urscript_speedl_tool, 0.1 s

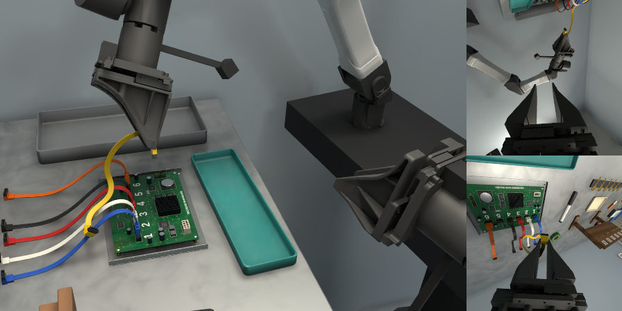R -99 401 617, -19 79 -58, 32 -51 -80, 13. L 143 358 472, -60 -13 79, -77 -14 -62, 30. Camera 548, 2 56 83, 100 -3 0

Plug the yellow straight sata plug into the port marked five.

speedl(in_tool([-0.014, -0.149, 0.015, 1.02, 0.03, -0.21]), a=5) # right
rq_move(228) # right
speedl(in_tool([0.000, 0.000, 0.000, 0.00, 0.00, 0.00]), a=5) # left
rq_move(152) # left
